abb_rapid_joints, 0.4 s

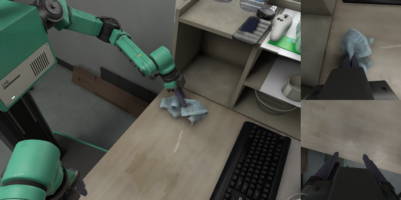R joints 88 65 -77 89 -91 101 -157, 448 -276 183, 0 0 -100, 0 -100 0, 80. L joints 36 49 -48 99 40 -69 40, 579 264 30, 48 0 -88, 0 -100 0, 6. Torso joints 683. Camera 669 -357 739, -24 62 -75, 93 37 0
T_ROB_R: MoveAbsJ [88.3,65.1,-77.2,88.5,-91.1,101.2,-156.7], vmax, fine, tool0;
T_ROB_R: g_MoveTo 80.0;
T_ROB_L: MoveAbsJ [36.4,48.5,-48.0,98.6,39.5,-68.8,40.0], vmax, fine, tool0;
T_ROB_L: g_MoveTo 6.0;
Set_torso [683.5];

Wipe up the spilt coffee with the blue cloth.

T_ROB_L: MoveAbsJ [36.7,48.8,-47.6,99.3,40.1,-69.7,39.9], vmax, fine, tool0;
T_ROB_L: g_MoveTo 75.8;
